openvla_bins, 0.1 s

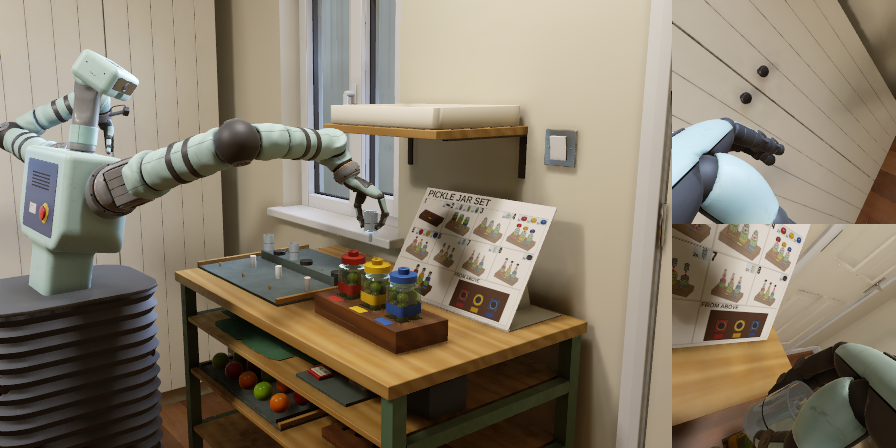R 80 -1 1572, 1 98 19, 90 8 -42, 24, tips 12 22 104, 20 59 105, 6 59 105. L -724 -236 2160, 1 98 19, 26 18 -95, 81, tips 13 10 103, 18 -89 104, 3 -90 105. Base. Camera 525, -1 -98 -19

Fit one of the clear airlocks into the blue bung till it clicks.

136 130 107 128 137 130 29 128 128 128 128 128 128 128 128 128 128 128 128 128 128 128 255 128 128 128 128 128 128 128 128 128 128 128 128
